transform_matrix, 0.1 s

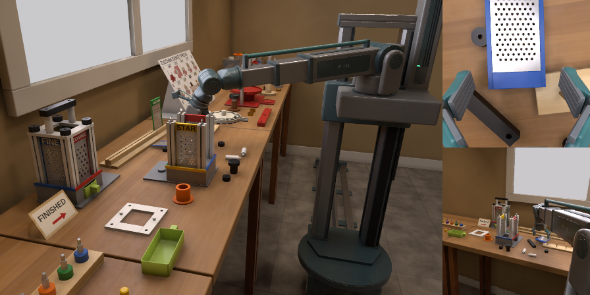R 378 -673 52, -3 -44 -90, -99 10 -2, 92. Base. Camera 1564 -240 508, -90 -22 -37, -24 97 2
matrix: -0.100 -0.995 -0.029 0.378 -0.893 0.103 -0.438 -0.673 0.439 -0.018 -0.898 0.052; gripper: 0.092
base: 0.000 0.000 0.000

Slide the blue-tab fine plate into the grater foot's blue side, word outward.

matrix: -0.137 -0.990 0.026 0.376 -0.892 0.112 -0.439 -0.682 0.432 -0.084 -0.898 0.033
